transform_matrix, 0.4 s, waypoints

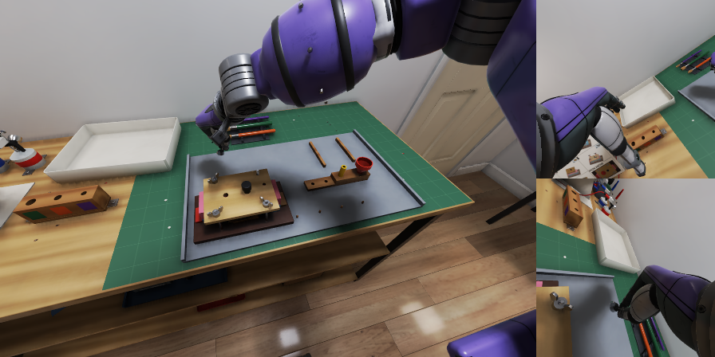R 590 1 115, 24 -13 -96, 71 70 8, 0, tips 15 37 125, 17 50 125, 7 44 63, -10 42 56. L 477 353 328, 0 0 -100, -100 0 0, 96, tips 15 12 123, 21 -106 124, 4 -106 125, -13 -107 122. Base. Head -14 48. Camera 177 -19 424, 65 -16 -74, -24 -97 0
right matrix: -0.662 0.711 0.236 0.590 0.703 0.699 -0.133 0.001 -0.260 0.078 -0.963 0.115; gripper: 0.000; thumb: 0.015 0.037 0.125; index: 0.017 0.050 0.125; middle: 0.007 0.044 0.063; ring: -0.010 0.042 0.056
left matrix: 0.000 -1.000 -0.001 0.477 -1.000 0.000 -0.002 0.353 0.002 0.001 -1.000 0.328; gripper: 0.096; thumb: 0.015 0.012 0.123; index: 0.021 -0.106 0.124; middle: 0.004 -0.106 0.125; ring: -0.013 -0.107 0.122
base: 0.000 0.000 0.000
head: -0.244 0.837

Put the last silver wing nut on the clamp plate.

right matrix: -0.415 0.890 0.186 0.535 0.873 0.448 -0.194 -0.050 -0.257 0.082 -0.963 0.130; gripper: 0.001; thumb: 0.017 0.050 0.120; index: 0.018 0.043 0.122; ring: -0.010 0.042 0.057
left matrix: 0.001 -1.000 -0.001 0.477 -1.000 -0.001 -0.001 0.353 0.001 0.001 -1.000 0.328
